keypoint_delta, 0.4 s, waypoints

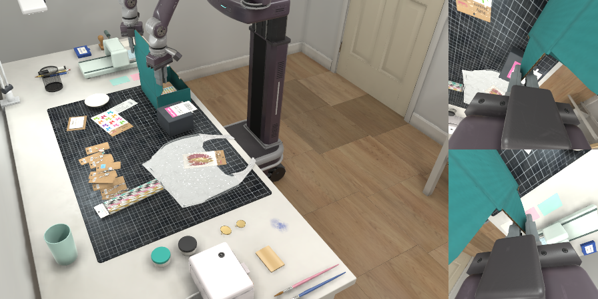R -411 827 1714, 1 100 -3, -100 0 -9, 14. L -255 824 1426, -2 100 2, 64 0 77, 13. Base. Camera 1011, 0 64 77, 100 0 0

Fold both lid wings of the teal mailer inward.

R518500507491499481501499501 L516500510481500504501500502 B500500500
